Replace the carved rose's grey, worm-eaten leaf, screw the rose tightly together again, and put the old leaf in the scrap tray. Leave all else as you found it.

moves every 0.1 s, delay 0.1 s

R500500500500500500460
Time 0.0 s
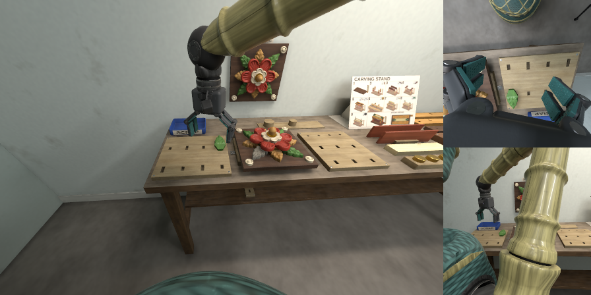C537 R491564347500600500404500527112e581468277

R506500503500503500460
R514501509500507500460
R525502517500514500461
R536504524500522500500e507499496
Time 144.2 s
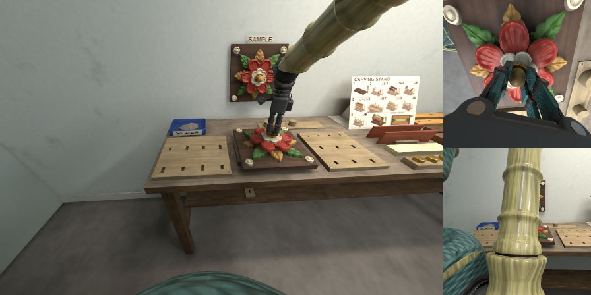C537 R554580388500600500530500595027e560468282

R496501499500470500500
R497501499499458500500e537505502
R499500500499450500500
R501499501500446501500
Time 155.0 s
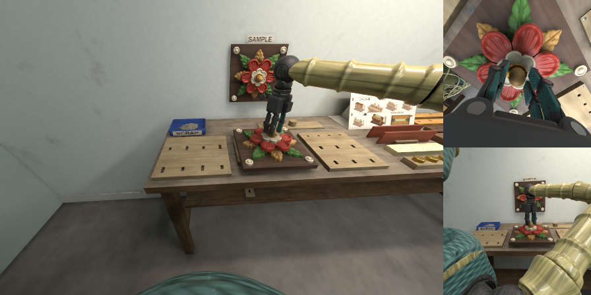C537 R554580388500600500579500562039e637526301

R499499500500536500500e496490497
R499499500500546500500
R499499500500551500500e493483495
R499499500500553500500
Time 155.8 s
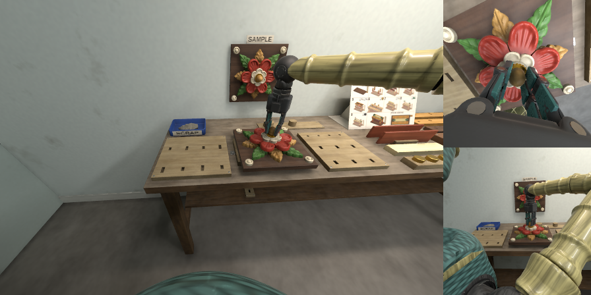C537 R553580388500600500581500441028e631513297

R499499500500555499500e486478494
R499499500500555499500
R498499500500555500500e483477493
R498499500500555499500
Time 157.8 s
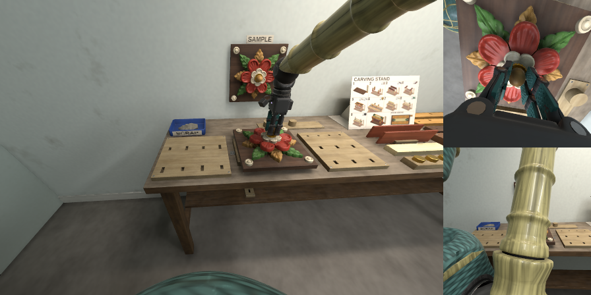C537 R554581388499600500510500600028e568469283

hold
hold
R499499500500500500500
hold
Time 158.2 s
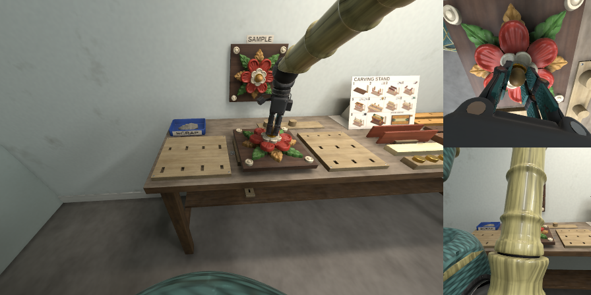C537 R554580388500600500530500595028e563468282

hold
hold
R500500500500500500500
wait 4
R498499499500485500512
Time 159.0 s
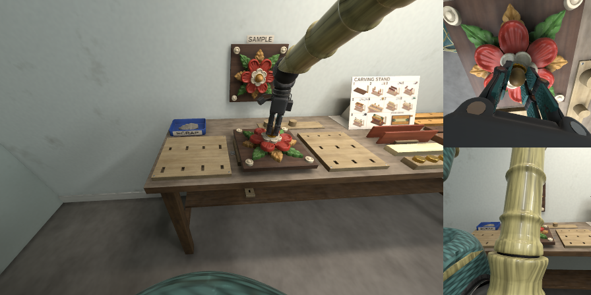C537 R554581388500600500531500595028e563469283

R497499499500470500500
R497499499500458501500e537506502
R499500500499449501500
R501501500499445500500e548513504
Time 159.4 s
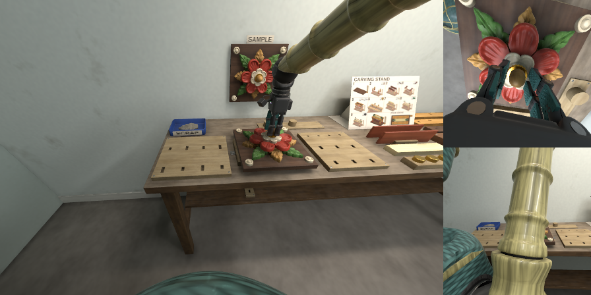C537 R553580388500600500492500600040e572470283

R500500500500445500500
R499499500500445501500
R500499500500445501500e542519506
R501500501500446500500
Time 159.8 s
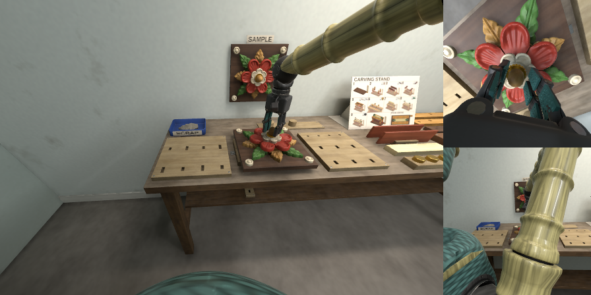C537 R553580388500600500428500569040e591476285

R501501500500446500500e537523507
R499500500500445500500
R500500500500445500500e533525508
R500500500499445500500
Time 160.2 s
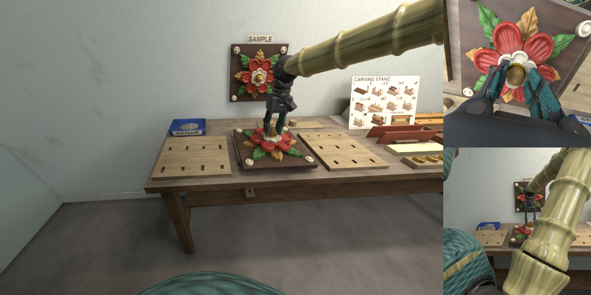C537 R553580388500600500402500483040e607485288

R500501500499445500500e527525509
R500501500500445500500
R500500500500445500500e523525507
R500500500500445500500
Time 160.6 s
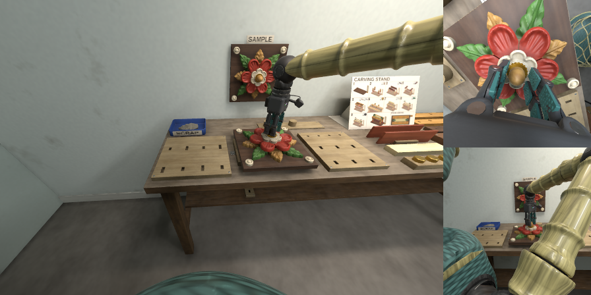C537 R553580388500600500447500415040e619496291

R500501500499445500500e518524508
R500500500499445500500
R499500500500445500500e515523508
R500500500500445500500
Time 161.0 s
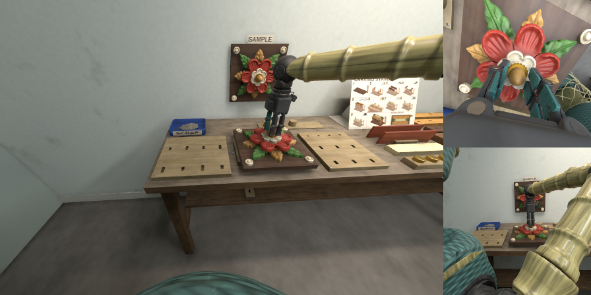C537 R553580388500600500527500404040e627506295

R500501500499445500500e513522507
R499500500499446500500
R500501500500448500500e510520506
R500500500500448500500
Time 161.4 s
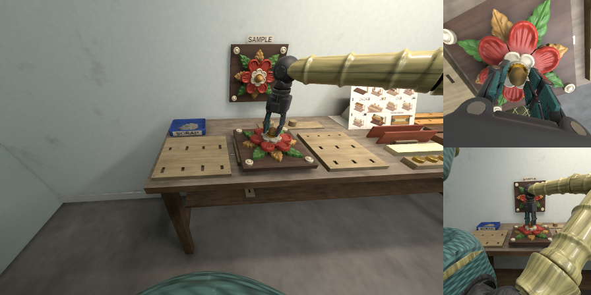C537 R553580388500600500589500455040e632515298

R500500500500447500500e508519506
R499500500499447500500
R500501500499448500500e506518506
R500500500500464500500
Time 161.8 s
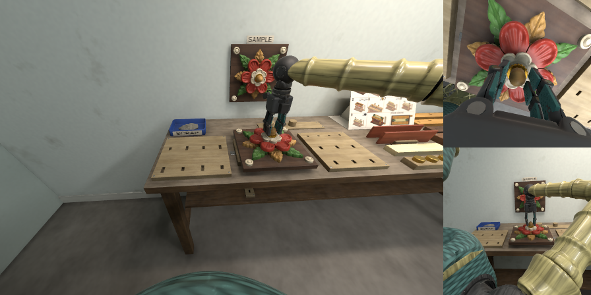C537 R553580388500600500594500533040e635523300

R500500500500485500500
hold
hold
R500501500500514500478
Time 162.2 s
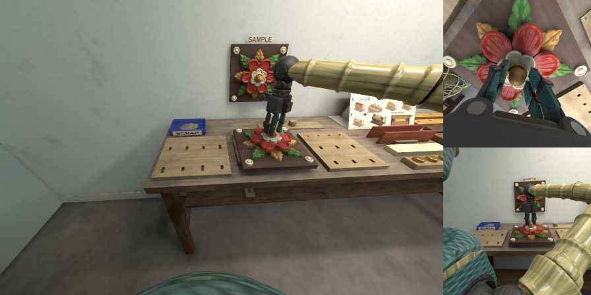C537 R553580388500600500579500562040e637526301

R500500500500528500500e498493497
R499499500500540500500
R499499500500548500500e495485495
R499499500501552500500
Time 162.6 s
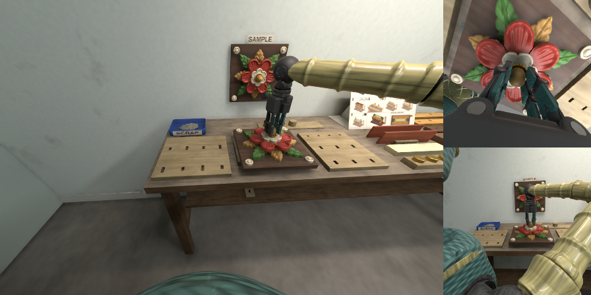C537 R553580388500600500596500529027e635523300

R499499500501553500500e493482494
R499499500500553500500
R499499500500552500500e490481494
R499499500500553500500
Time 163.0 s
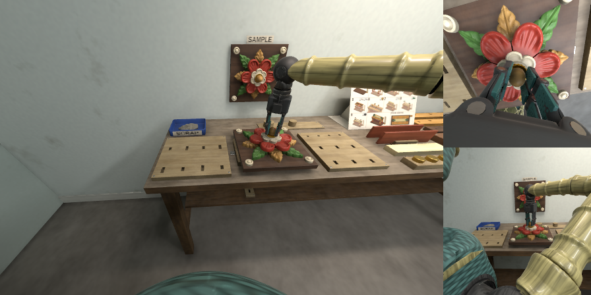C537 R553581388500600500588500452027e632515298

R499499500500554500500e487479494
R499499500500555499500
R499499500500555499500e485478494
R499499500500555499500
